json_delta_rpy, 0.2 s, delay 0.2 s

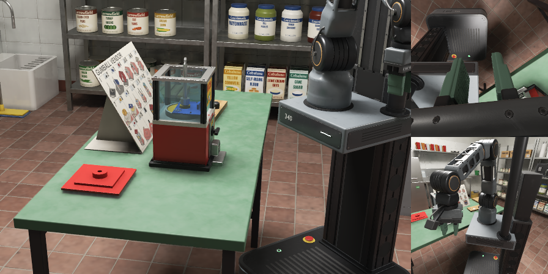R 185 365 316, 0 2 -100, 98 18 0, 32. Base. Camera 1332 1264 718, -50 -78 -37, -85 53 2

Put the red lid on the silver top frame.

{"base": {"forward": 53.5, "left": 0.0, "turn_left": 0.1}}
